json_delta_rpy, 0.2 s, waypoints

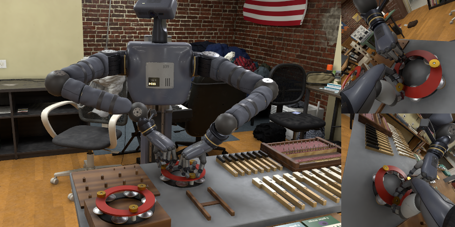R 450 4 45, 0 0 -100, 44 90 0, 19, tips 15 28 124, 24 62 125, 6 62 125, -10 40 66, -22 39 59. L 526 95 45, 0 0 -100, 18 98 0, 19, tips 15 -28 124, 24 -62 125, 7 -63 125, -10 -40 66, -21 -39 59. Base. Camera 1655 -99 584, -96 9 -27, 9 100 3

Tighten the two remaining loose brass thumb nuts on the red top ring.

{"right": {"position": {"x": -0.4, "y": -0.5, "z": -0.2}, "rotation": {"roll": -0.1, "pitch": 0.1, "yaw": -5.0}, "grip": 0.01, "thumb": {"thumb_x": 2.5, "thumb_y": 24.1, "thumb_z": -8.5}, "index": {"index_x": -2.0, "index_y": -12.3, "index_z": -4.3}, "middle": {"middle_x": -1.0, "middle_y": -8.7, "middle_z": -4.7}, "ring": {"ring_x": 0.1, "ring_y": 0.0, "ring_z": -5.3}, "little": {"little_x": 1.1, "little_y": 1.0, "little_z": -4.0}}, "left": {"position": {"x": -0.2, "y": 0.7, "z": -2.7}, "grip": 0.01, "thumb": {"thumb_x": 4.0, "thumb_y": -35.8, "thumb_z": -15.0}, "index": {"index_x": -2.3, "index_y": 14.8, "index_z": -6.5}, "middle": {"middle_x": -1.2, "middle_y": 14.9, "middle_z": -7.6}, "ring": {"ring_x": 0.0, "ring_y": 0.0, "ring_z": -5.3}, "little": {"little_x": 1.0, "little_y": -0.1, "little_z": -3.5}}, "base": {"forward": 0.3, "left": -0.1, "turn_left": 0.0}}
